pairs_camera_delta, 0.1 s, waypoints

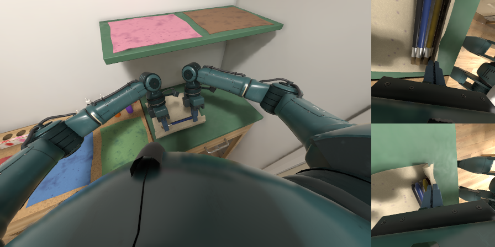R 43 -24 586, 10 81 58, 37 51 -78, 2. L -87 19 553, 17 78 60, 37 51 -78, 2. Base. Head -13 54. Camera 1309, 0 -59 -81

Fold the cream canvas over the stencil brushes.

R: position x=-4 y=-7 z=+9 rotation rx=-4.7 ry=+1.4 rz=-0.5 grip=+1 | L: position x=-5 y=-7 z=+10 rotation rx=-4.5 ry=+2.3 rz=-1.6 grip=+1 | base forward=+0 left=+0 turn_left=+0.0
